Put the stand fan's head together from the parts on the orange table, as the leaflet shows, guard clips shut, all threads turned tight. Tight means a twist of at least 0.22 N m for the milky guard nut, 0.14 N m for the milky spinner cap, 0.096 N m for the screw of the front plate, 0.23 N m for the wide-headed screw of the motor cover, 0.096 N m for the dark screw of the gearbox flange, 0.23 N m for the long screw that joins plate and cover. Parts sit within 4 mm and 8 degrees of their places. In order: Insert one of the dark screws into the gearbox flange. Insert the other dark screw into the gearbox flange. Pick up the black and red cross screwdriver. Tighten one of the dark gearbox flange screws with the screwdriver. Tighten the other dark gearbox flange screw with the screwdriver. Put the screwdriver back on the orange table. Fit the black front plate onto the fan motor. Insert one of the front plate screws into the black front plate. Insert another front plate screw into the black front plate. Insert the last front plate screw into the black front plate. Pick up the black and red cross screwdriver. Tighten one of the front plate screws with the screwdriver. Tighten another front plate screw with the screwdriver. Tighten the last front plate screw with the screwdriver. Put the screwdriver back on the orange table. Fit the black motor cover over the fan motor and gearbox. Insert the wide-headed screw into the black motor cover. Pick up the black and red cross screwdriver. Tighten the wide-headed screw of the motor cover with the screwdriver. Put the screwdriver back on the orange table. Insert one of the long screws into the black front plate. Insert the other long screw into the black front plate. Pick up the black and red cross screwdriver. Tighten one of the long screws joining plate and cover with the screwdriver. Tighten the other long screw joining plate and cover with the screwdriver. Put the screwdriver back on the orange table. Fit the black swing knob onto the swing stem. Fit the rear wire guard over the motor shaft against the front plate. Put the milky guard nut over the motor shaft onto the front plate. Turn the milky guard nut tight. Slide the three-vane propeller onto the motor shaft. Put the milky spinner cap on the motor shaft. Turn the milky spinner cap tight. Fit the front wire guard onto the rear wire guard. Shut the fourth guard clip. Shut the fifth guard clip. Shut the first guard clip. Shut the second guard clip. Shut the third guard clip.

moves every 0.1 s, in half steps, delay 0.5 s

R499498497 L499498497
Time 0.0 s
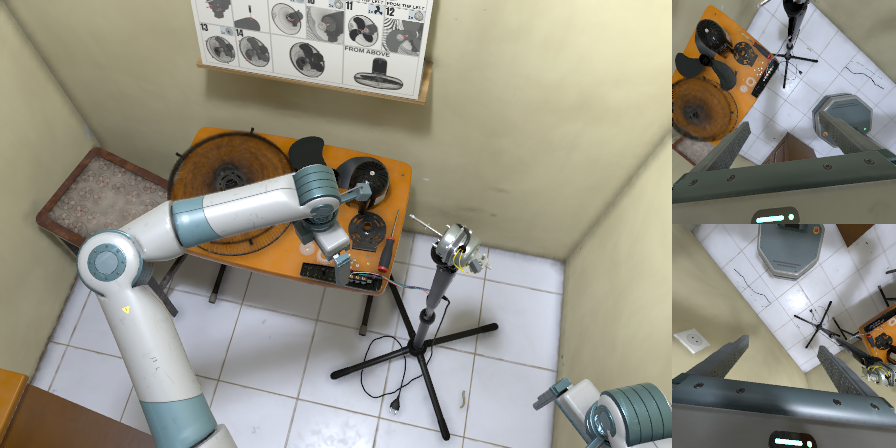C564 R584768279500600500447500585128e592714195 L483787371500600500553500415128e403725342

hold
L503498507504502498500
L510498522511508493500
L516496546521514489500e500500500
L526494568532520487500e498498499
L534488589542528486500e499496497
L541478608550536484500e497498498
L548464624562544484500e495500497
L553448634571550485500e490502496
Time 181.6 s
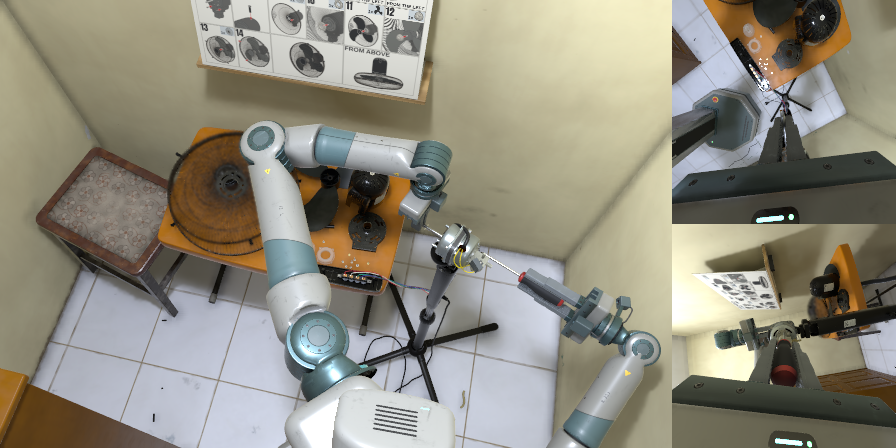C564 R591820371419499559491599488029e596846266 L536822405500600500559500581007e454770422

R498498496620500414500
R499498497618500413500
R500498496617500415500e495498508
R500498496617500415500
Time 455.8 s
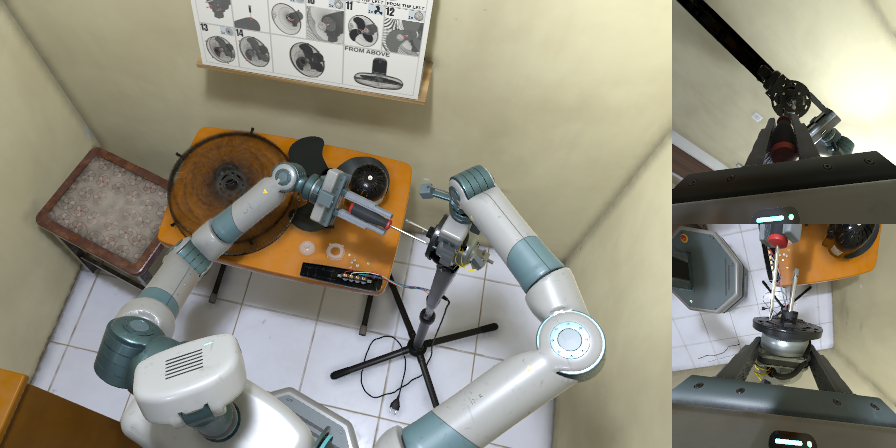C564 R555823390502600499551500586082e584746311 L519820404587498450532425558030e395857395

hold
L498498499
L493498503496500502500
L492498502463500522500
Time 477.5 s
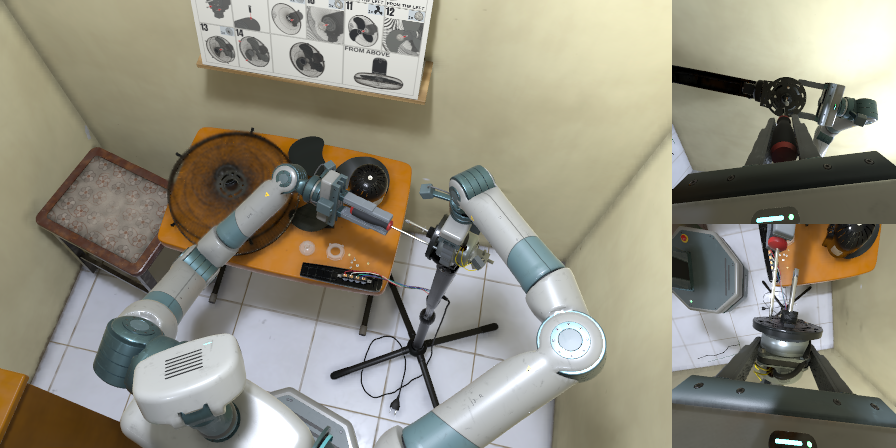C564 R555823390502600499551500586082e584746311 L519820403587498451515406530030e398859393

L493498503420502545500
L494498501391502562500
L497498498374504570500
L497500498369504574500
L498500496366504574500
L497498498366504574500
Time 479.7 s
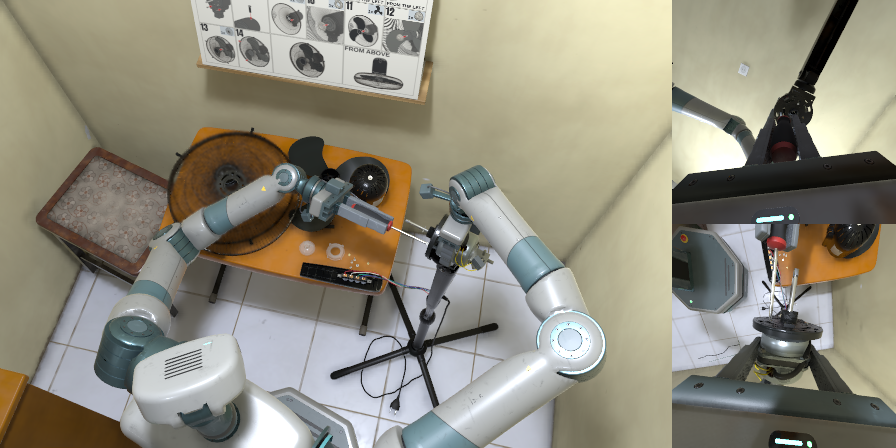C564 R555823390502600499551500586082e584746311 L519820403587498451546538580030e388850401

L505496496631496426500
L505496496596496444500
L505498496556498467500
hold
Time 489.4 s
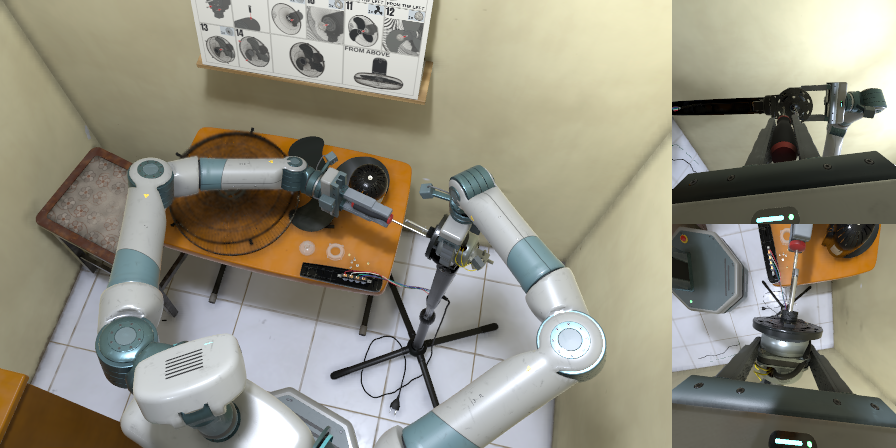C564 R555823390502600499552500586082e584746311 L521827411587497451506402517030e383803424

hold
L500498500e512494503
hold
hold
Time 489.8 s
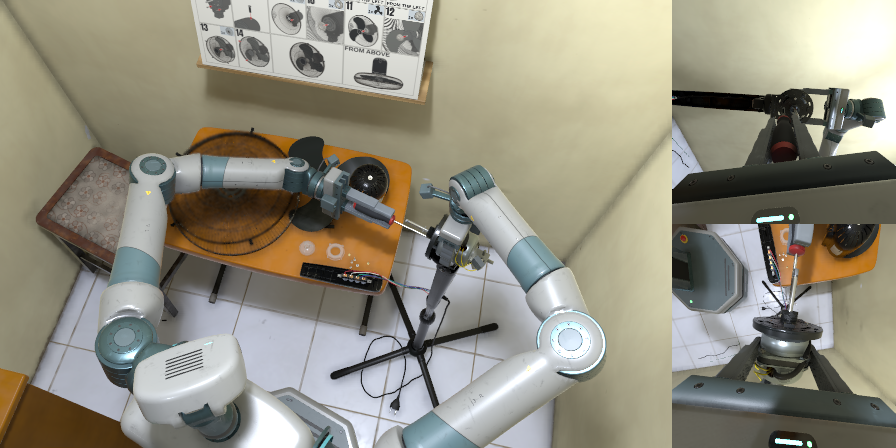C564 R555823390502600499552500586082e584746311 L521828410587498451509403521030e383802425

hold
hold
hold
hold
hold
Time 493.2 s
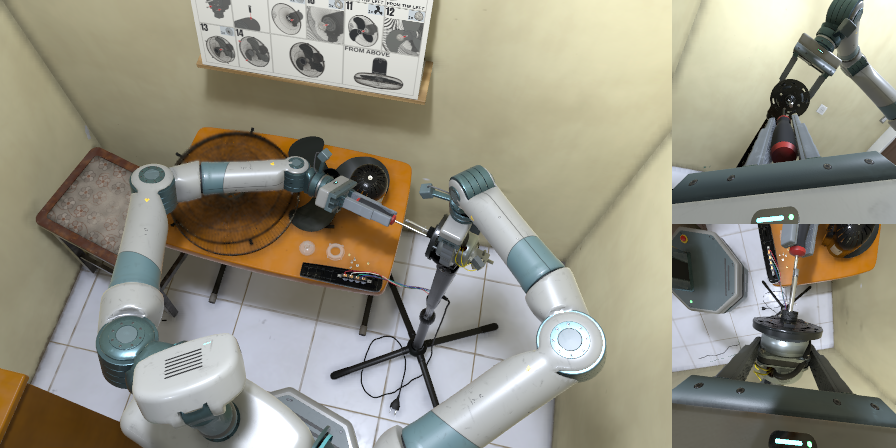C564 R555823390502600499552500586082e584746311 L522827410587498451456451425030e382814421

L505500492634496426500
L505500492634496426500
L505500492635496424500
L507500493635498424500
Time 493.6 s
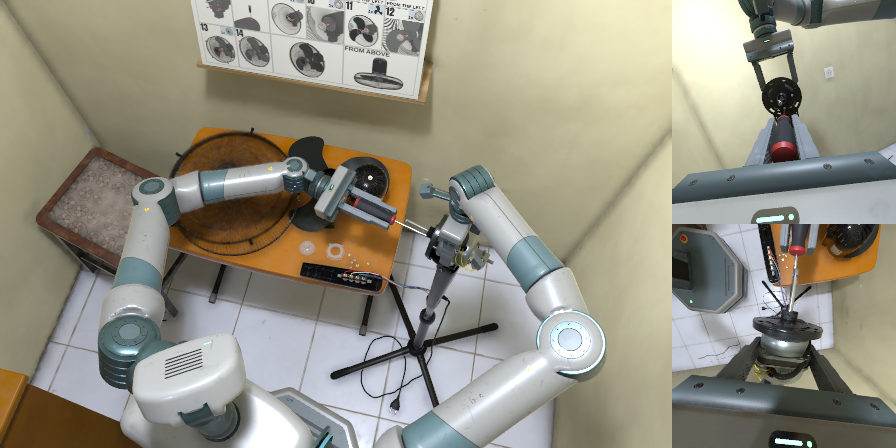C564 R555823390502600499552500586082e584746311 L522827410587498451454532417030e382823418

L507500493635498424500
L507500493635498424500
L507500493635496424500
L507500493635496424500
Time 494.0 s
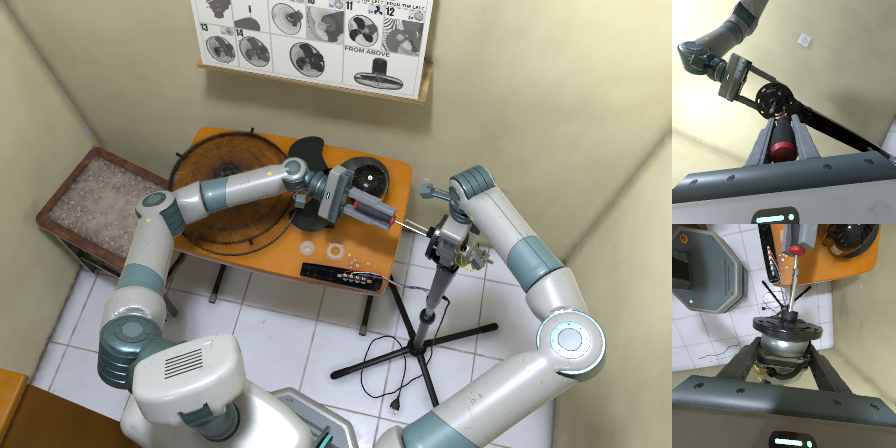C564 R555823390502600499552500586082e584746311 L521827410587498451482591464030e383832414

L507500493635496424500
L506500494635496424500
L506500494634498426500
L506500494634498426500
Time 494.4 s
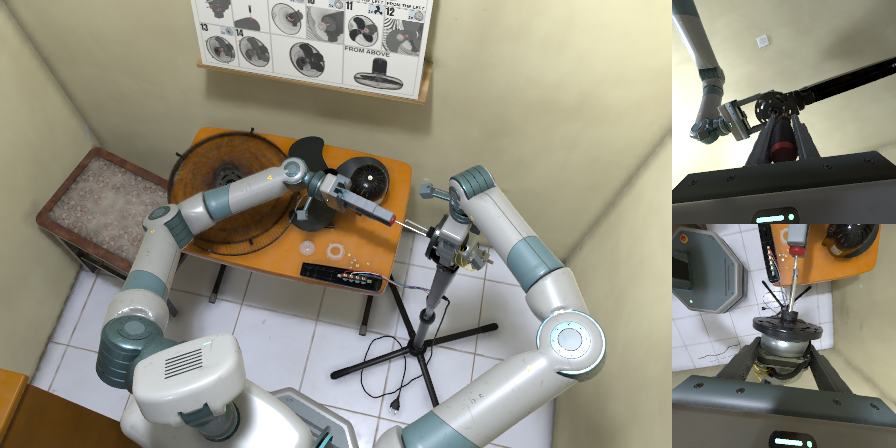C564 R555823390502600499552500586082e584746311 L522828410587498451521592534030e386841409

L506498494634496426500
L507498493635496424500
L507498493627496428500
L507498493595498446500
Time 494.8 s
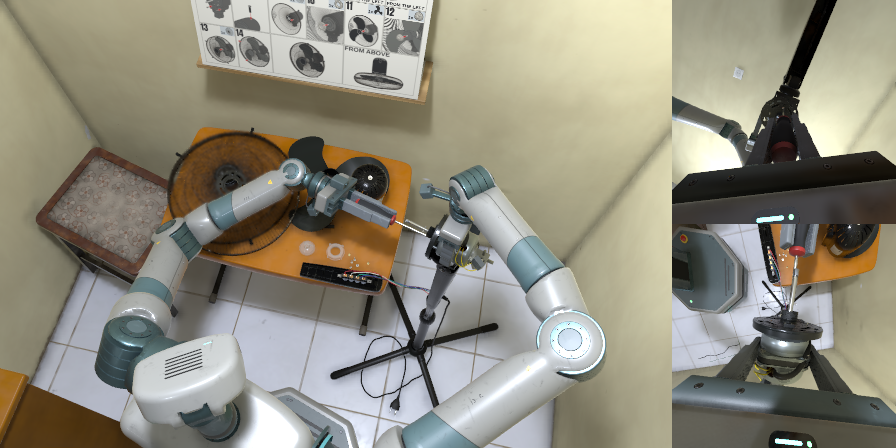C564 R555823390502600499552500586082e584746311 L522828410587498451547532582030e390848403

hold
hold
hold
hold
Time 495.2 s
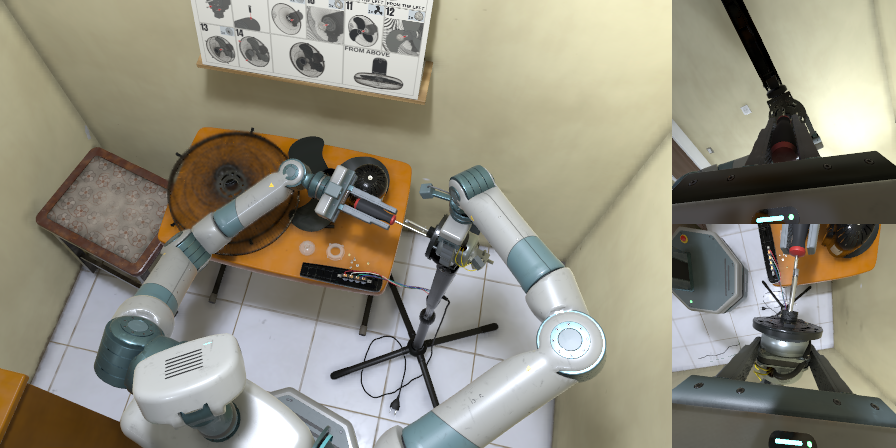C564 R555823390502600499552500586082e584746311 L522828410587498451542452577030e395854398

hold
L498498496
L490498501495500504500
L481498507460502522500
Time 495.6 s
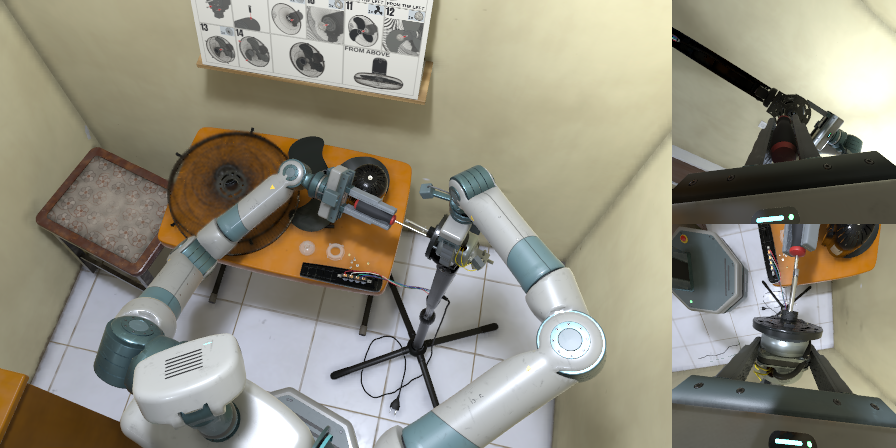C564 R555823390502600499552500586082e584746311 L522828410587497451530424557030e397855397

L475500510423502544500
L479500508392504560500e463470529
L486500503378504567500
L494498499373504572500
L497498498370504572500
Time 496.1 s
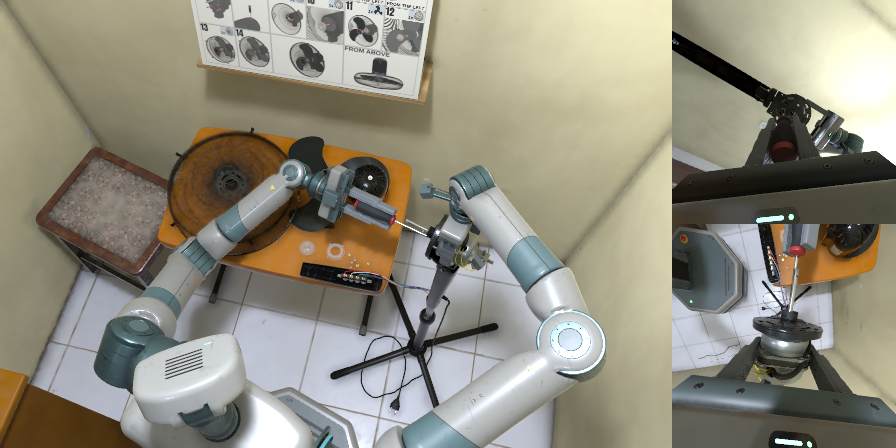C564 R555823390502600499552500586082e584746312 L521828410587498451531424558030e396855397

L498498499369504574500
L497498498369504574500
L497498498369504574500
L497498498369504574500
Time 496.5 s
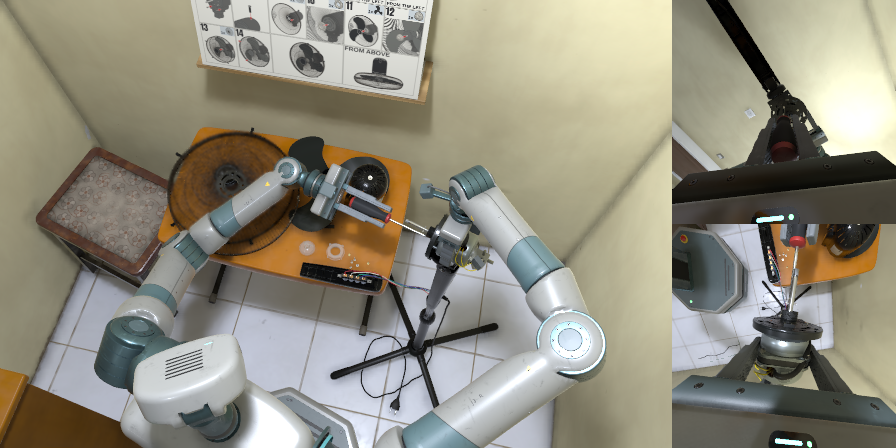C564 R555823390502600499552500586082e584746311 L519828412587497451548478585030e390850402

L499496497369504574500
L498498499369504574500
L498496499371504575500
L498498499371504575500
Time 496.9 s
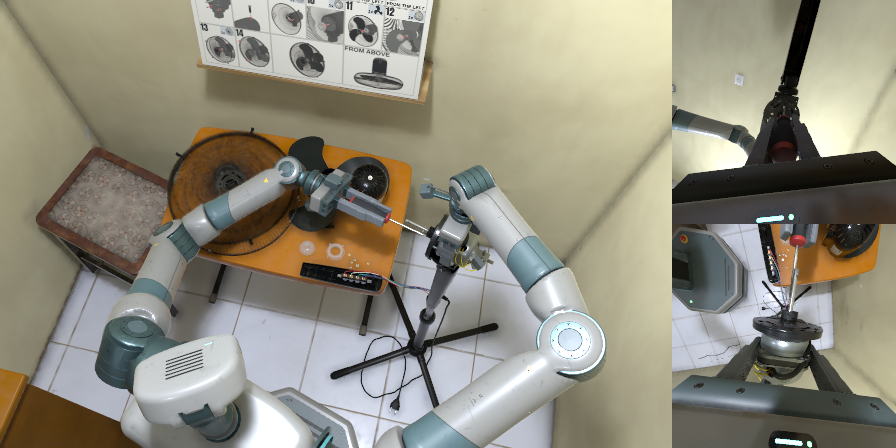C564 R555823390502600499552500586082e584746311 L518828411587498450542556571030e385844406

L498496499371504575500
L498496499369502574500
L498496499369502574500
L498496499369504574500
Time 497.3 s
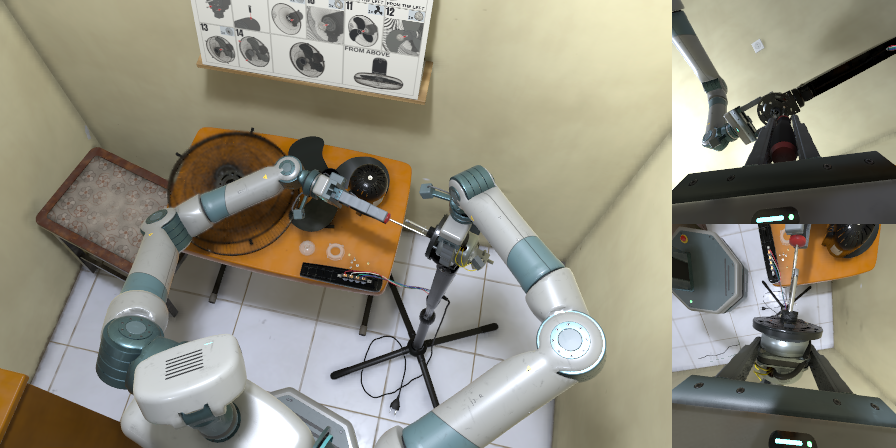C564 R555823390502600499552500586082e584746311 L518828411587497450510599512030e382837411

L498498499370504572500
L500498500370504572500
L500498500369504574500
L500498500369504574500
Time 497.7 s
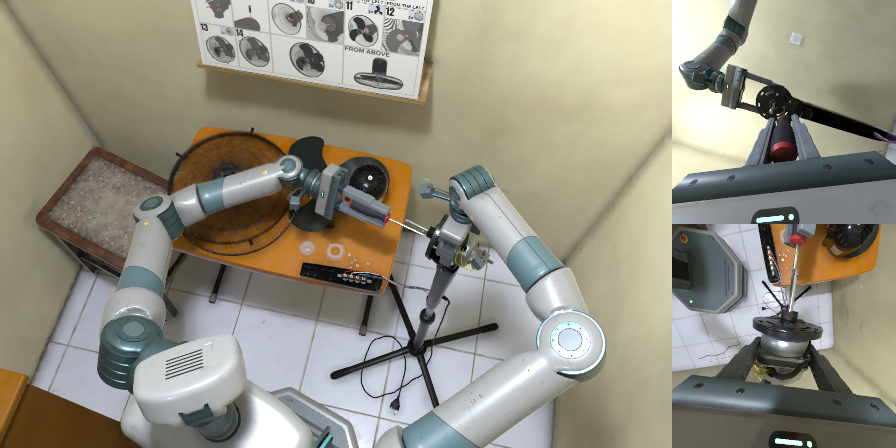C564 R555823390502600499552500586082e584746311 L518827411587498451471579445030e379828415

L500498500369504574500
L498498499371504575500
L498498499371504575500
L500498500370504572500
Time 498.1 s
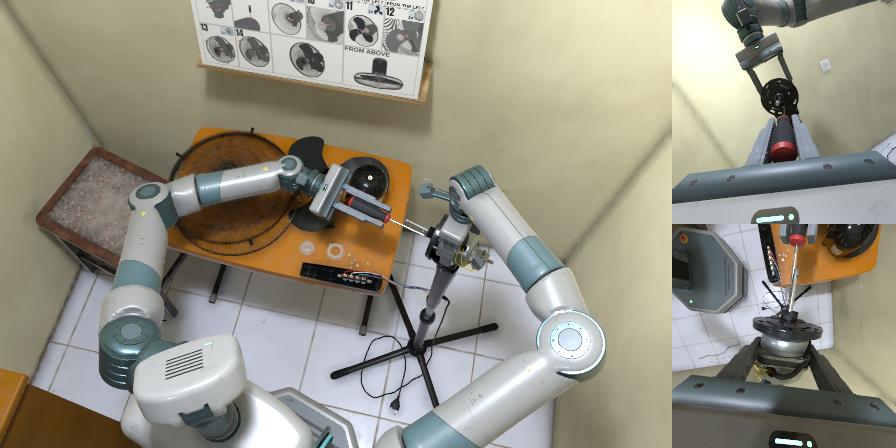C564 R555823390502600499552500586082e584746311 L518827411587497451451509413030e379820419

L500500500370504572500
L500500500377504569500
L498498499409504552500
L498498499
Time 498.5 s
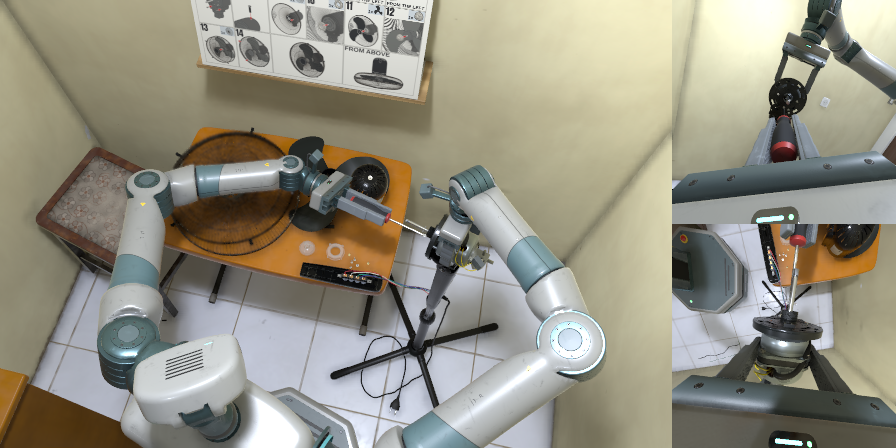C564 R555823390502600499552500586082e584746311 L518827412587498451462433436030e379810422

L498498499478500512500
hold
L499498497497500501500
hold
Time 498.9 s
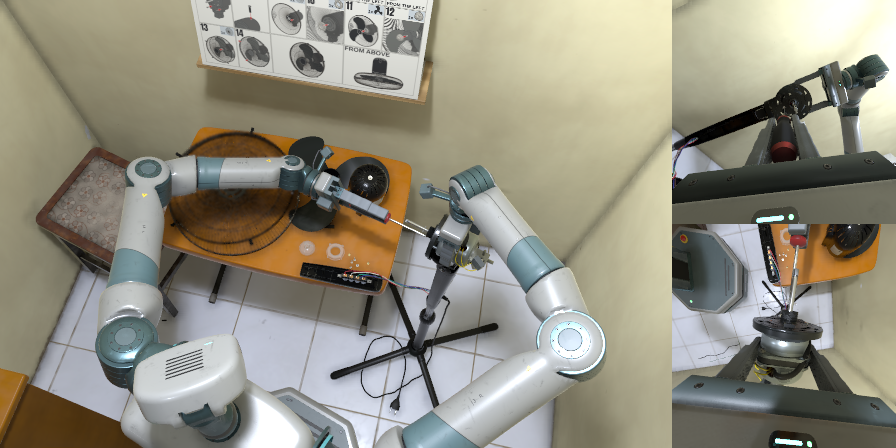C564 R555823390502600499552500586082e584746311 L519828412587498451496400497030e381802425

hold
L499498497478500512500e513476506
L497498498460502522500e518454509
L497498498462502523500
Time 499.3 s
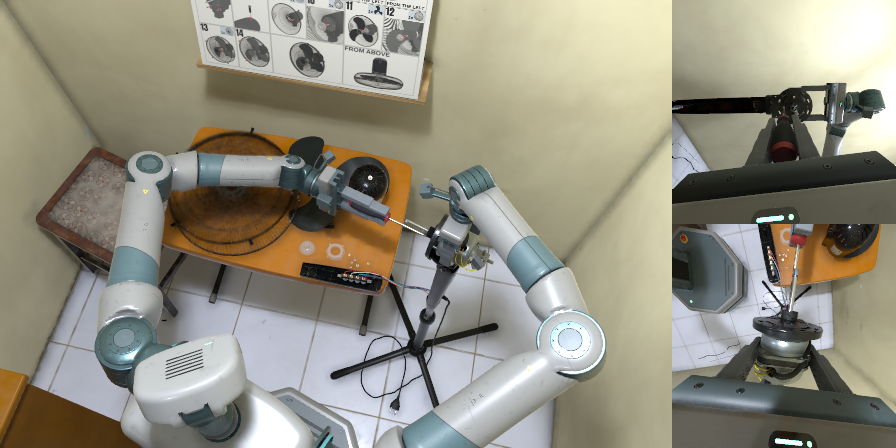C564 R555823390502600499552500586082e584746311 L518827412587498451504401513030e382801425

hold
hold
L498498499496500502500
hold
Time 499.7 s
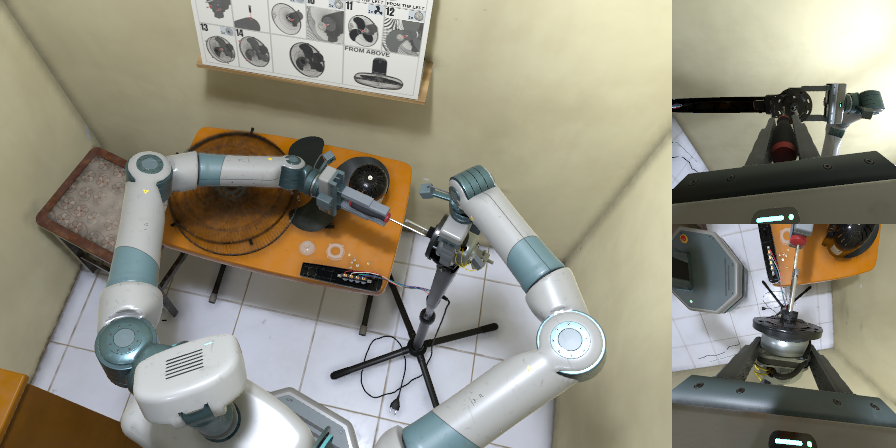C564 R555823390502600499552500586082e584746311 L518828412587497451507402518030e383798425

hold
L510498495490500505500e520488503
L519500493480500509500e533480504
L519498493480500509500e533480504
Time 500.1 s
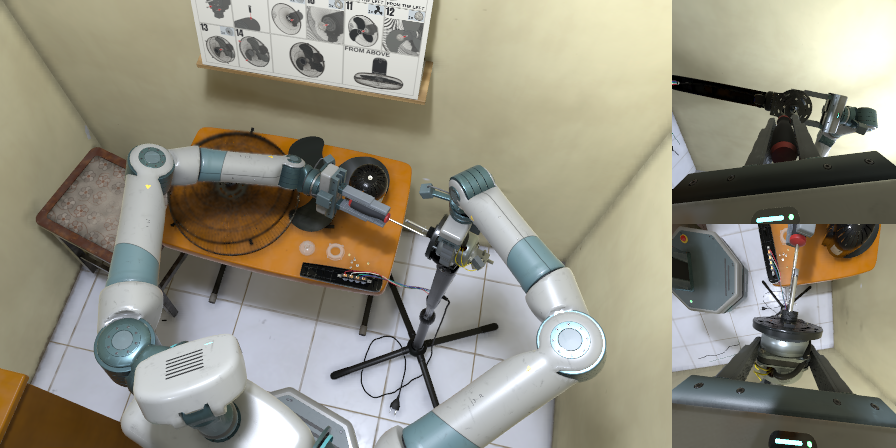C564 R555823390502600499552500586082e584746311 L518828412587498450516406531030e384794426

L513500494e522486502
hold
hold
hold
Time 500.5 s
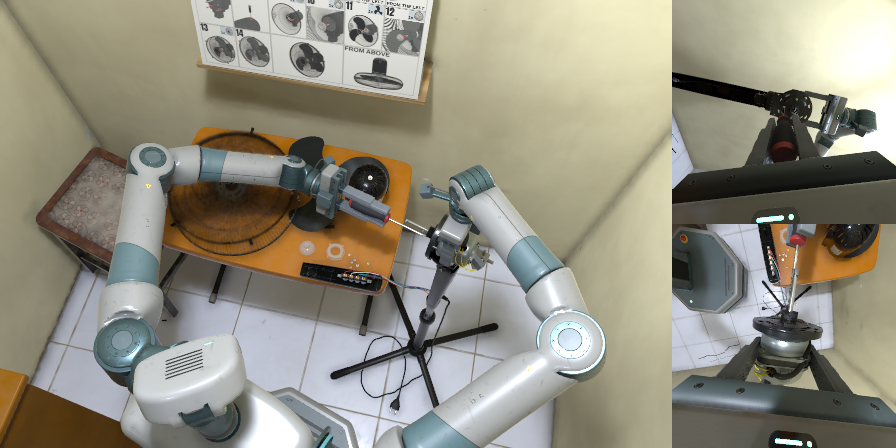C564 R555823390502600499552500586082e584746311 L519828412587497451517408536030e385793426

hold
hold
L499498497501500503500
hold
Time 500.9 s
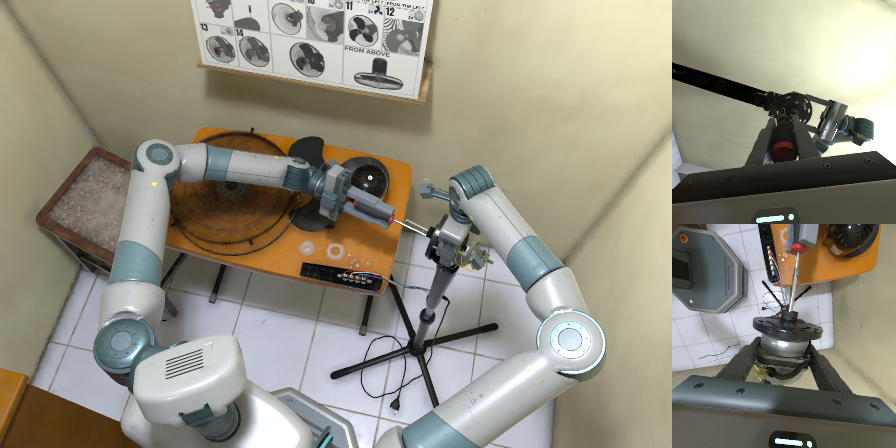C564 R555823390502600499552500586082e584746311 L521828411587497451520411541030e388791427

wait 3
L499496497
hold
hold
L501498498501500498500
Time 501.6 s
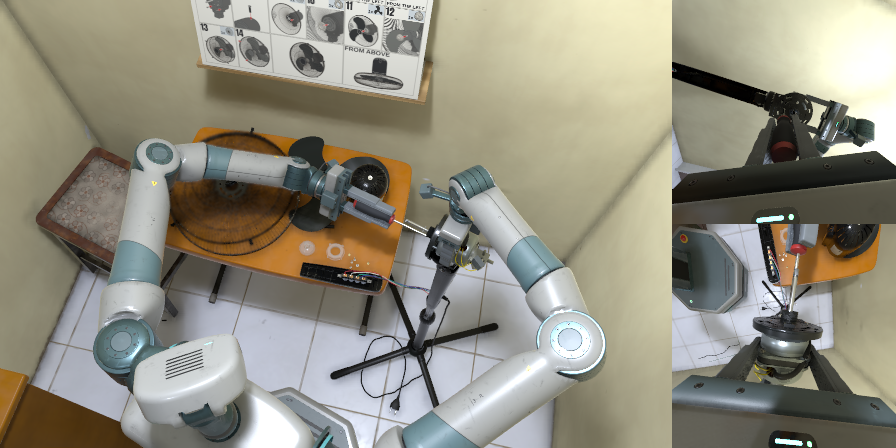C564 R555823390502600499552500586082e584746311 L521828411587498451521411541030e388791427

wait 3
L498496496
L496494495
hold
hold
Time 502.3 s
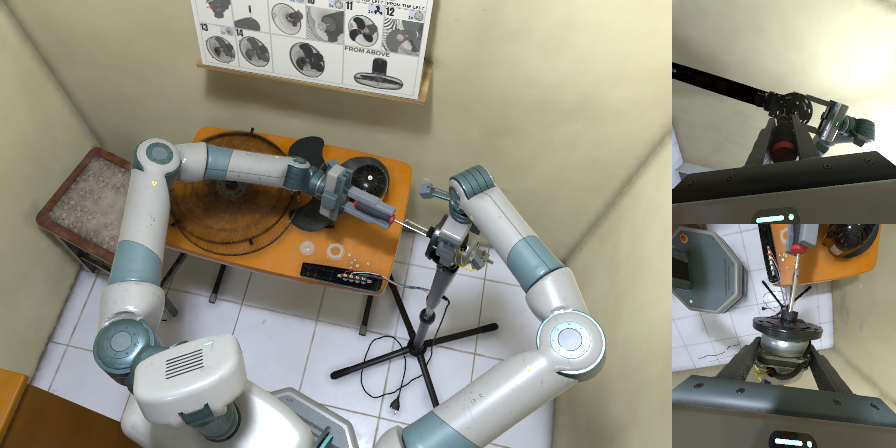C564 R555823390502600499552500586082e584746311 L521828411587498451520411540030e388791427

L497498498
hold
hold
hold
L499498497
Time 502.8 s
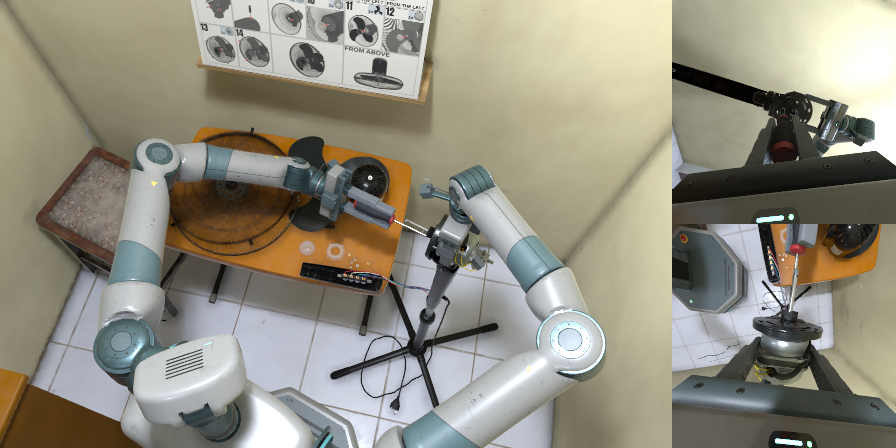C564 R555823390502600499552500586082e584746311 L521827411587498451520411540030e388791427

hold
hold
L501498498
L502498497
L508498495
L511498490
L510498492
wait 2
L506498494
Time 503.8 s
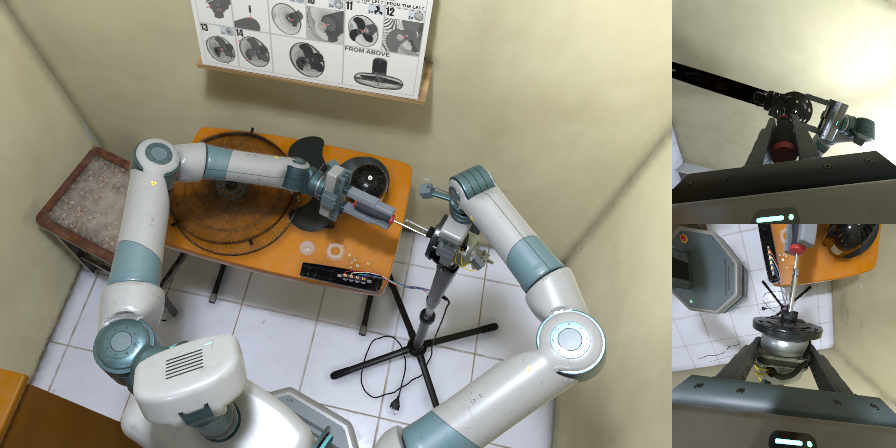C564 R555823390502600499552500586082e584746311 L521828411587498451520411540030e388791427

L506498494508500495500
L506498494541498476500
L506496494580498455500
L504496493612496438500
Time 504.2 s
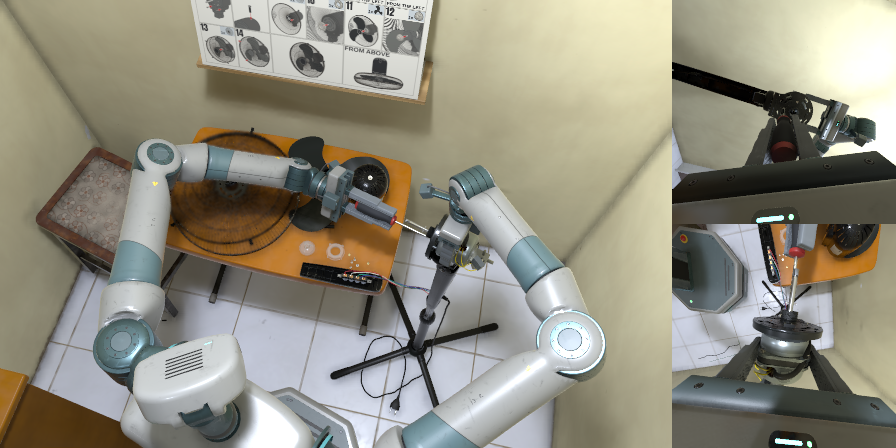C564 R555823390502600499552500586082e584746311 L522828410587497451520411540030e389791427

L504496493626494430500
L505496492632494424500
L505496492635496424500
L505498492635496424500
L505498492635496424500
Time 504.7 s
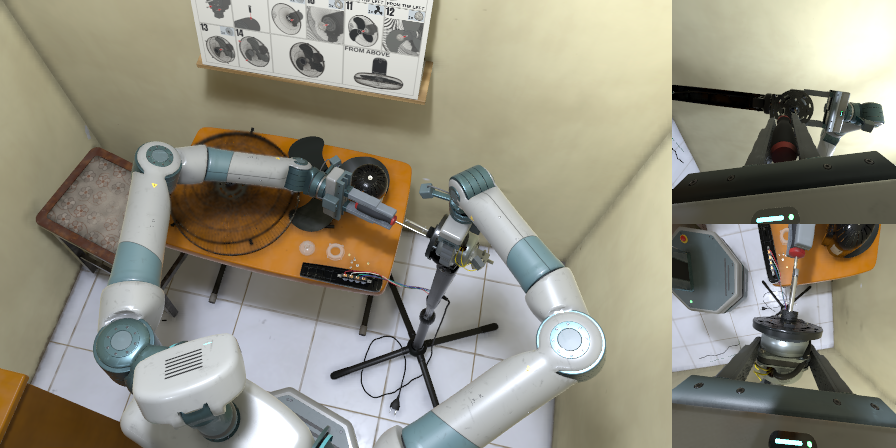C564 R555823390502600499552500586082e584746311 L522827410587497450503400509030e387795426

L505498492635496424500
L505498492635494424500
L505498492636494422500
L505500492636494422500
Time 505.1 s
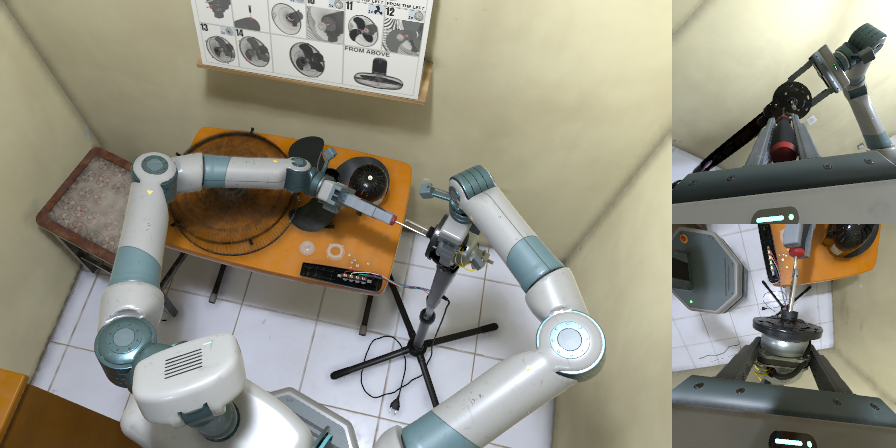C564 R555823390502600499552500586082e584746311 L522827410587497450465425443030e384804424

L505500492636496422500
L506500494635494424500
L506500494635494424500
L506500494635494424500
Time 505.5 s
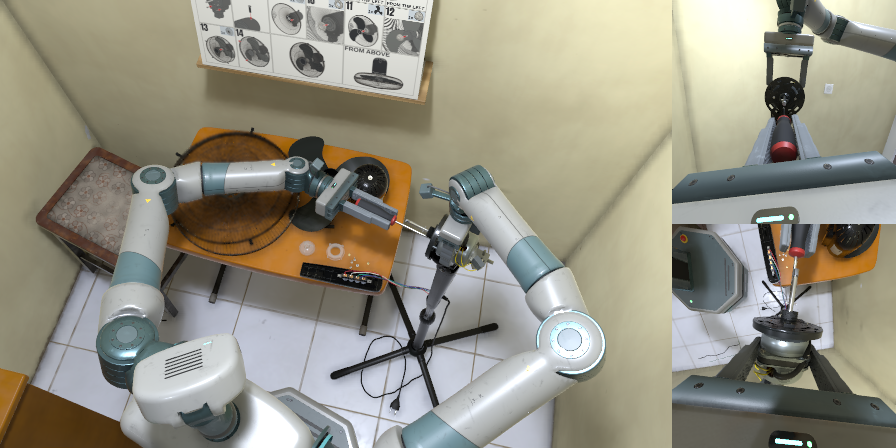C564 R555823390502600499552500586082e584746311 L522827410587497450451510414030e382814422

L506500494636494425500e516556475
L506500494638494423500e517556473
L506500494636494422500e520554472
L506500494636494422500e524558470
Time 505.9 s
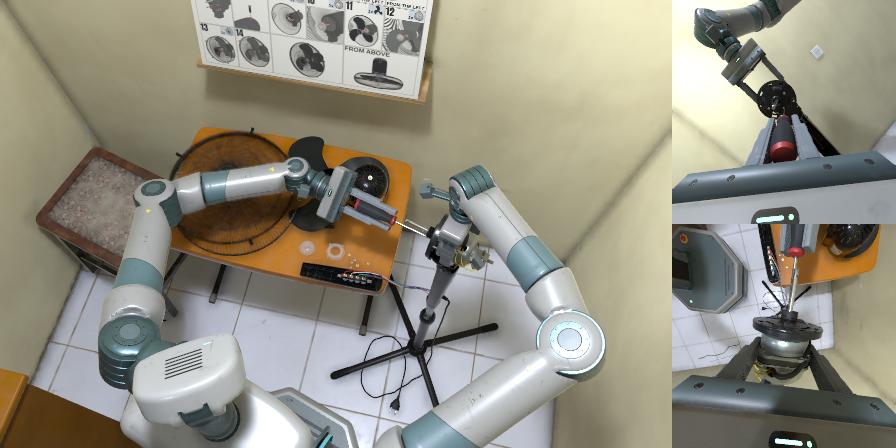C564 R555823390502600499552500586082e584746311 L522827410587497450468574440030e382824418

L508498495635494424500
L508498495635494424500
L508498495635494424500
L508498495636496422500
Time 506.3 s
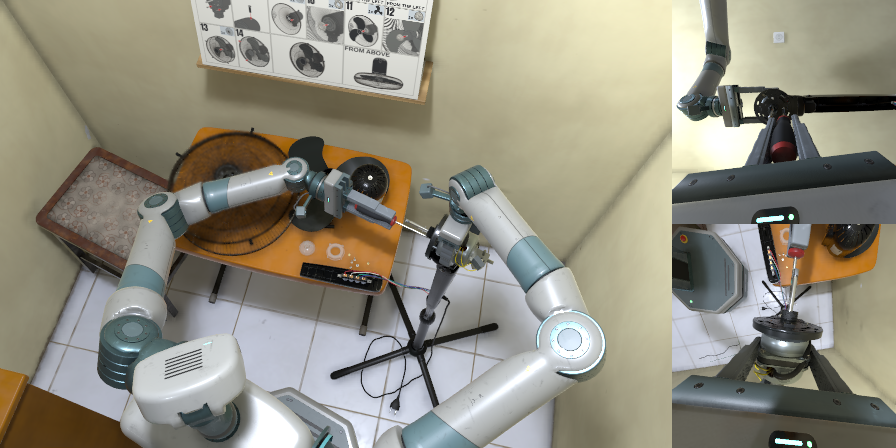C564 R555823390502600499552500586082e584746311 L522828409587498450507599507030e384832414

L508498495636494422500
L506498494636494422500
L506496494635494424500
L506496494628494427500
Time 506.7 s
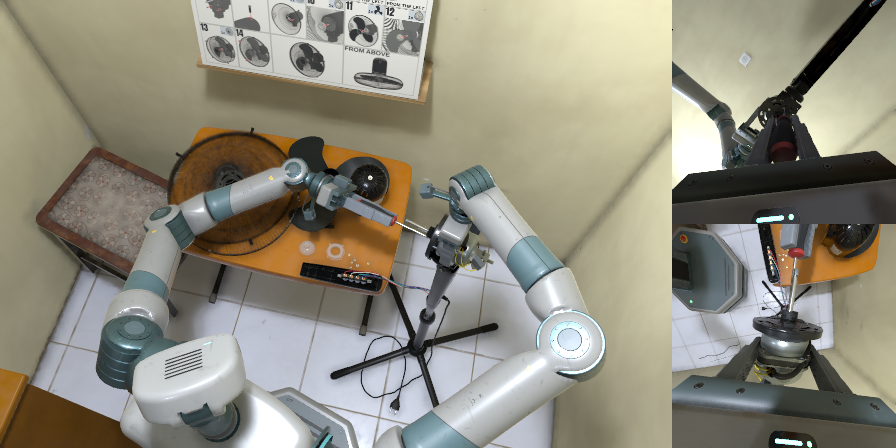C564 R555823390502600499552500586082e584746311 L522828410587498450541560569030e386840409

L505496496595496446500
hold
hold
hold
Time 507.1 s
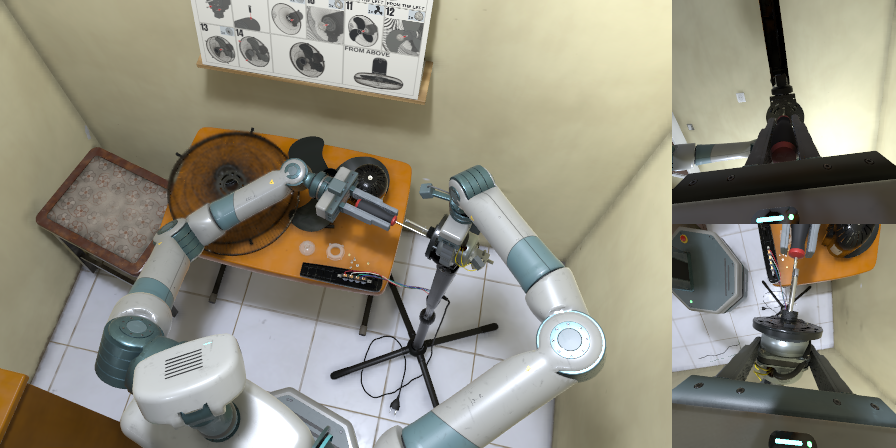C564 R555823390502600499552500586082e584746311 L522828410587498450548480585030e390848404

L506498494504500498500
hold
hold
hold
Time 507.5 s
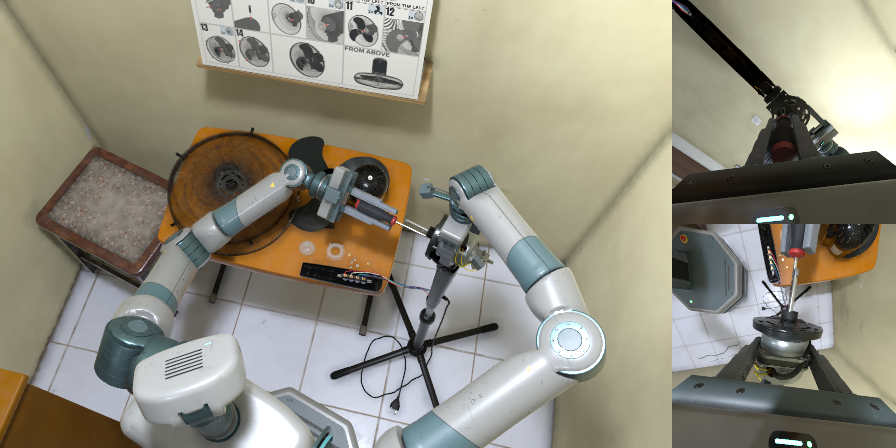C564 R555823390502600499552500586082e584746311 L522828410587498451538439569030e393851401

L498496499
L492498502495500504500
L492498502463500522500
L492498502424502542500e477474521
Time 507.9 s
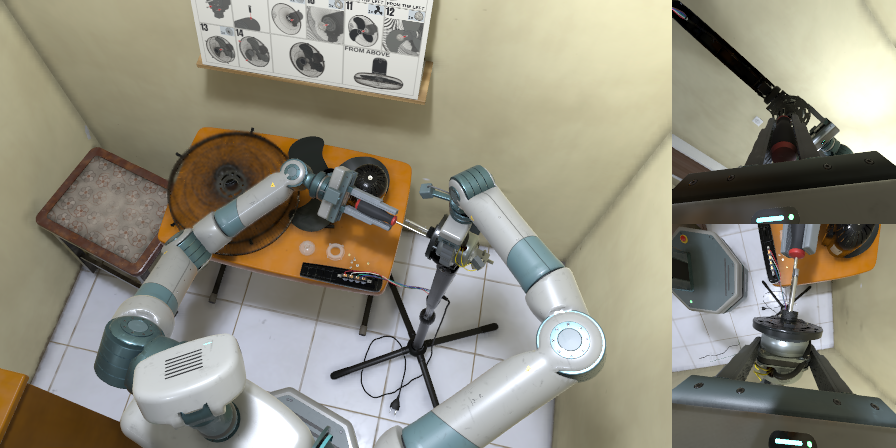C564 R555823390502600499552500586082e584746311 L522828410587497450537437568030e393851401

L496498500395502559500
L497498498379504569500
L497500498373504572500
L497498498372504573500
L497498498370504572500
L498496496372504573500
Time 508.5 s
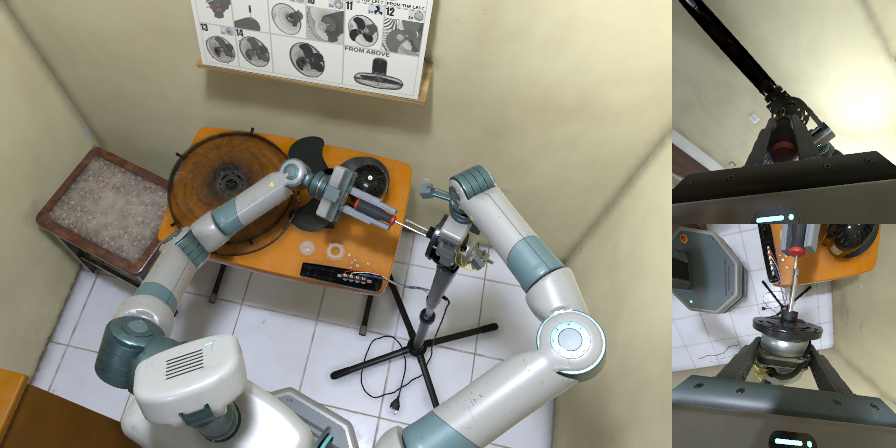C564 R555823390502600499552500586082e584746312 L522828410587497450544460580030e390848403

L498498496372504573500
L499498497372504573500
L498498499372504573500
L498496499372504573500
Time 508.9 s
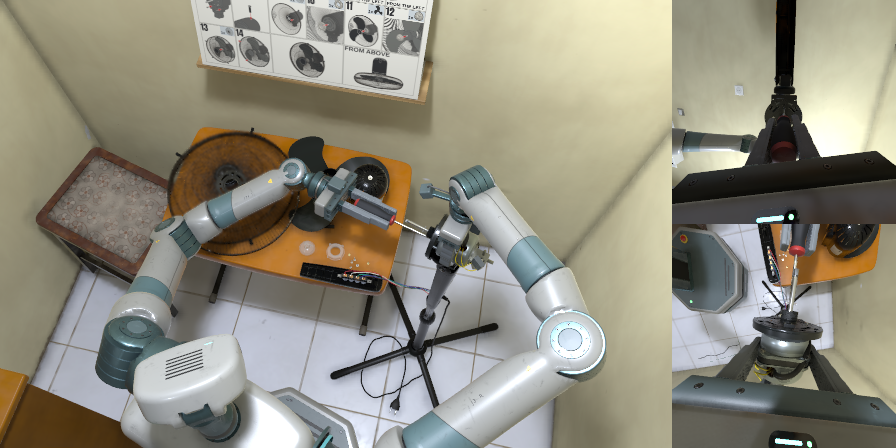C564 R555823390502600499552500586082e584746312 L521828410587498450547536580030e386842408

L497496498372504573500
L498496499372504573500e492442528
L498496499372504573500
L498496499372504573500
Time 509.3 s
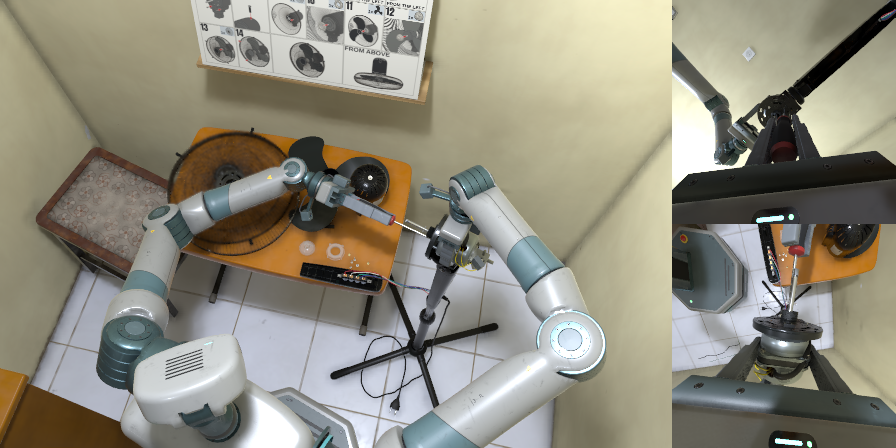C564 R555823390502600499552500586082e584746312 L521828410587498450521592532030e384835412

L498498499372504573500
L498498499372504573500
L500496500372504573500
L500496500372504573500
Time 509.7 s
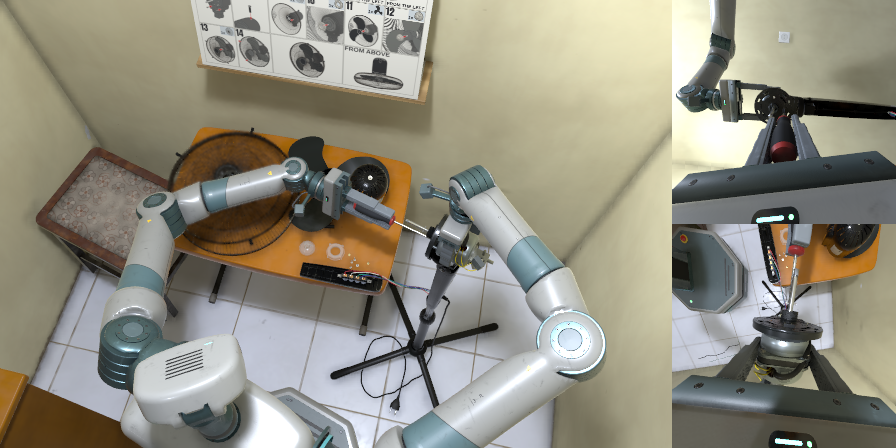C564 R555823390502600499552500586082e584746312 L521827410587497450477587456030e382826417

L500496500372504573500
L500498500372504573500
L500498500373504572500
L500498500379504569500
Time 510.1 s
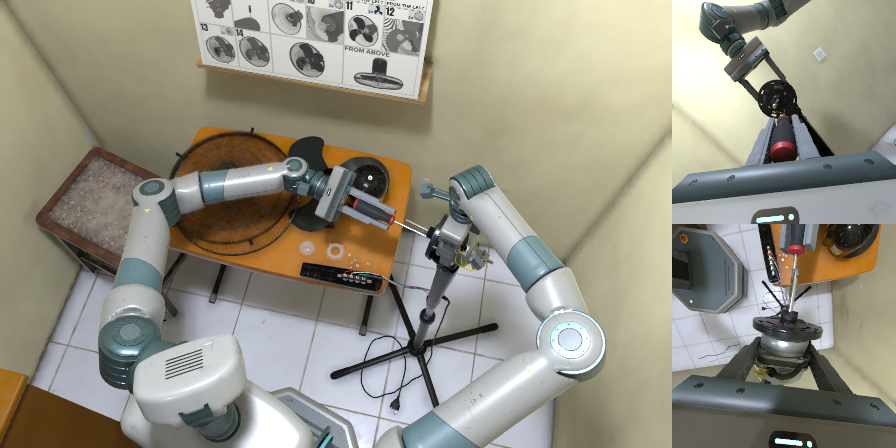C564 R555823390502600499552500586082e584746312 L521827410587497450454534418030e381817420

L498498499412504551500
L498498499449502529500
hold
hold
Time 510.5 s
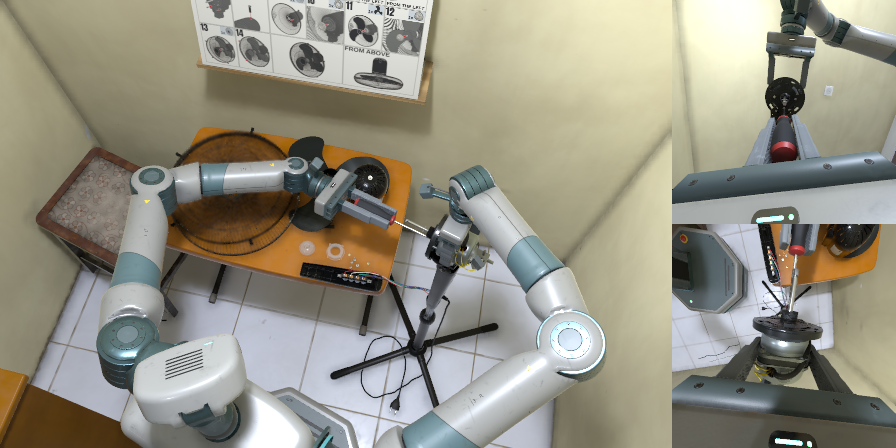C564 R555823390502600499552500586082e584746312 L521827410587497451455456423030e382808423

hold
hold
L501500498
L502500497
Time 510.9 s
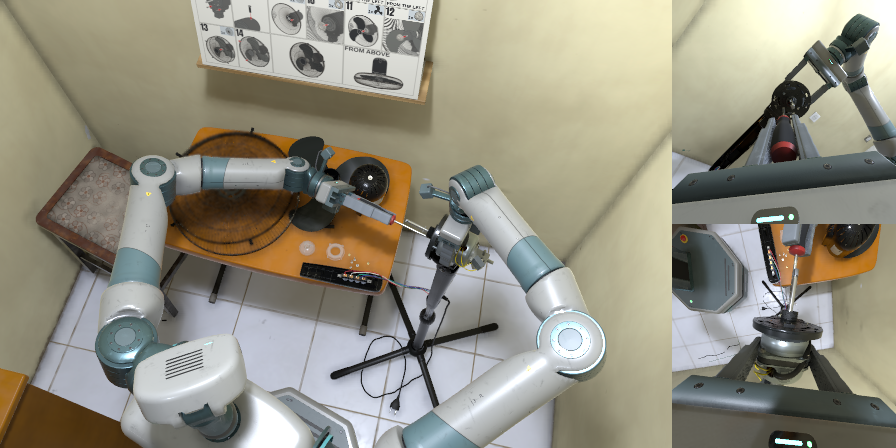C564 R555823390502600499552500586082e584746312 L521827410587497451471416454030e383803424

L506500494
L511498490507500497500
L510496492537498478500
L510496492573498458500
L508496491603496441500
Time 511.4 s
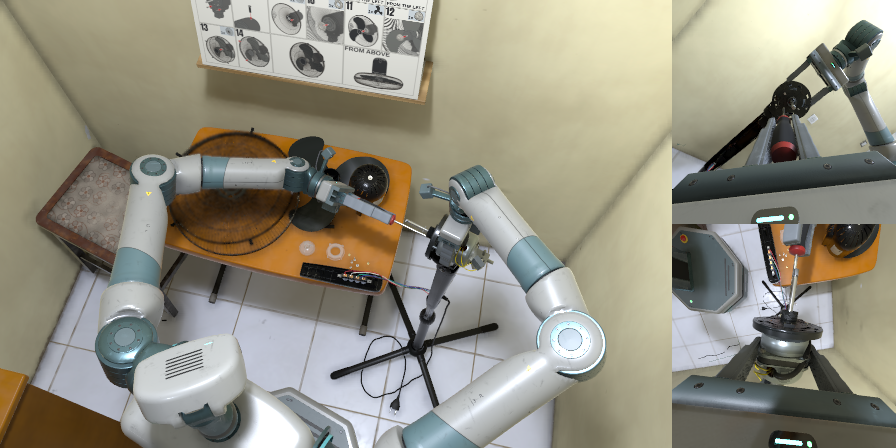C564 R555823390502600499552500586082e584746312 L521827410587497451472415455030e384804424

L508496491617496434500
L508498491623494431500e502554485
L508498491625496427500e503554483
L508498491627496428500
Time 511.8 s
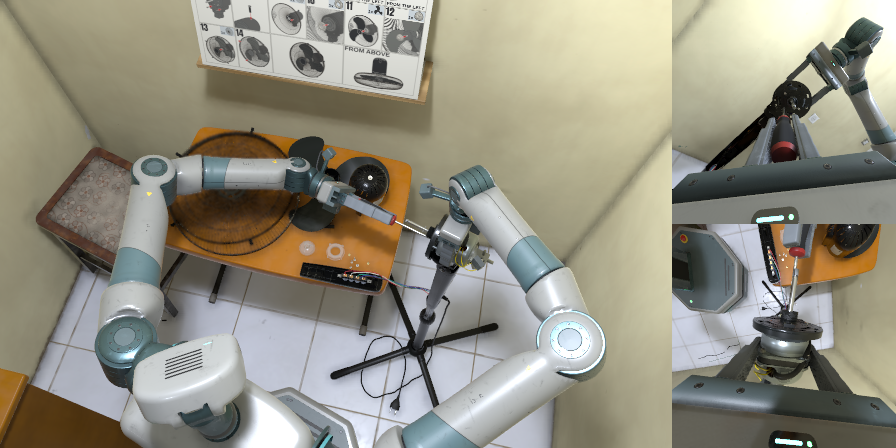C564 R555823390502600499552500586082e584746311 L522827410587497450467421448030e384806424

L508498491627494428500
L508498491627494428500
L510500492625494427500
L510500492625496427500
